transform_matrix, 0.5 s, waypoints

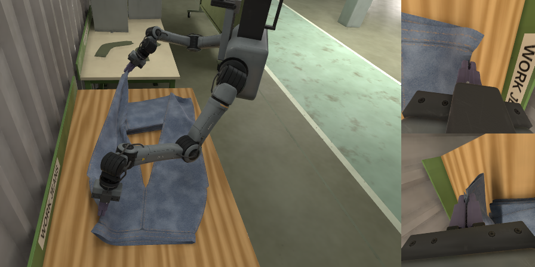R 653 -132 1000, 60 18 -78, -74 -22 -63, 7. L 409 741 908, 17 31 -94, 93 27 26, 3. Base. Camera 51 1274 1810, 6 -77 -64, -98 -17 12
right matrix: 0.290 -0.745 0.601 0.653 -0.957 -0.224 0.184 -0.132 -0.003 -0.629 -0.778 1.000; gripper: 0.007
left matrix: -0.328 0.929 0.170 0.409 0.914 0.266 0.306 0.741 0.239 0.256 -0.937 0.908; gripper: 0.003
base: 0.000 0.000 0.000

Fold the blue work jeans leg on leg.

right matrix: 0.293 -0.686 0.666 0.623 -0.956 -0.210 0.204 -0.150 0.000 -0.696 -0.718 1.015; gripper: 0.005
left matrix: -0.306 0.900 0.312 0.380 0.920 0.195 0.339 0.733 0.244 0.391 -0.888 0.939; gripper: 0.004
